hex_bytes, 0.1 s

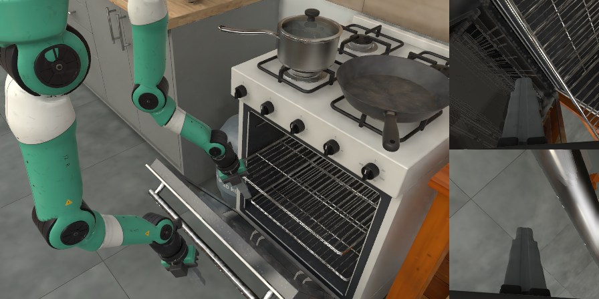R -64 937 579, 37 93 2, 93 -37 -7, 0. L 72 939 895, 39 92 6, 91 -40 11, 0. Base. Camera 1485, 0 64 77, 100 0 0

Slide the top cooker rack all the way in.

7FF7F3821800800800FEE8017EE820800800800FE7800800800
